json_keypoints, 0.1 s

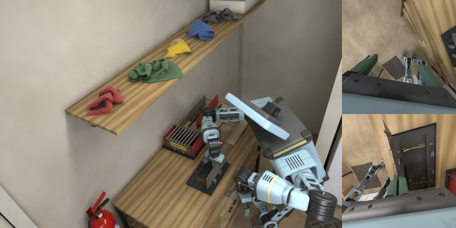R 420 -29 966, 0 1 -100, 75 -66 0, 3. L 365 318 1085, 0 0 -100, 0 -100 0, 110. Base. Camera 643 1025 2275, 0 -79 -62, -98 11 -14
{"right": {"points": [419.6, -30.4, 1085.6, 411.5, -21.5, 965.7, 428.8, -36.6, 965.6]}, "left": {"points": [364.9, 317.9, 1204.6, 364.9, 252.9, 1084.6, 364.9, 382.9, 1084.6]}, "base": [0.0, 0.0, 0.000]}

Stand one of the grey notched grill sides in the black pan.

{"right": {"points": [420.1, -27.9, 1076.6, 411.8, -21.7, 956.7, 427.2, -34.9, 956.6]}, "left": {"points": [364.9, 317.6, 1204.5, 365.0, 252.6, 1084.5, 364.9, 382.6, 1084.5]}, "base": [0.1, 0.0, 0.000]}
